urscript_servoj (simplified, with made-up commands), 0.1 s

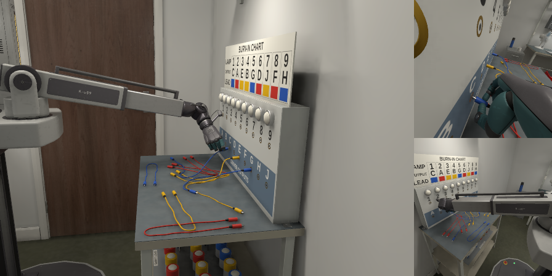R joints -13 78 241 -47 -73 131, 831 30 83, 46 -6 -89, -12 -99 1, 0, tips 19 38 104, 19 58 104, 7 32 70, -8 29 63, -17 31 56. Torso joints 700. Base. Camera 398 -1246 469, 26 94 -23, 97 -26 2
servoj([-0.2195, 1.3649, 0.241, -0.8145, -1.2782, 2.2840])
rq_move(255)
set_thumb([0.019, 0.038, 0.104])
set_index([0.019, 0.058, 0.104])
set_middle([0.007, 0.032, 0.070])
set_ring([-0.008, 0.029, 0.063])
set_little([-0.017, 0.031, 0.056])
set_torso([0.700])
set_base([0.000, 0.000, 0.0000])

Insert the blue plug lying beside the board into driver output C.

servoj([-0.2183, 1.3669, 0.244, -0.8140, -1.2784, 2.2820])
set_thumb([0.020, 0.048, 0.098])
set_index([0.020, 0.051, 0.099])
set_middle([0.007, 0.032, 0.069])
set_ring([-0.008, 0.029, 0.062])
set_little([-0.017, 0.031, 0.057])
set_base([0.000, 0.000, 0.0001])
